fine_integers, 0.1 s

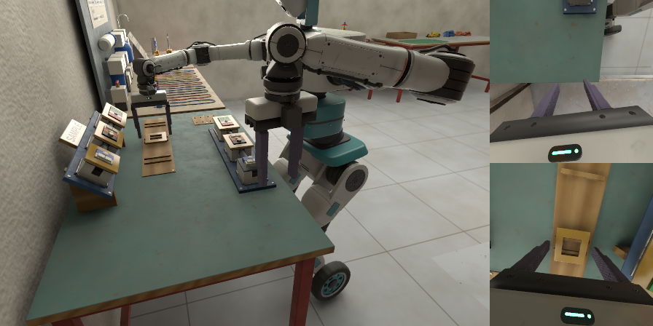R 562 -291 37, 0 0 -100, 99 -16 0, 108. L 428 421 187, 0 0 -100, -100 3 0, 62. Base. Camera 720 860 508, -38 -78 -49, -90 44 -1
56178,-29051,3722,-23943,-20310,-20,10789,42790,42069,18694,21819,-22582,-8,6171,0,0,0

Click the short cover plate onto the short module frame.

56197,-28974,2667,-24024,-20206,-24,10789,42789,42075,18692,21820,-22581,-7,6171,0,-4,4
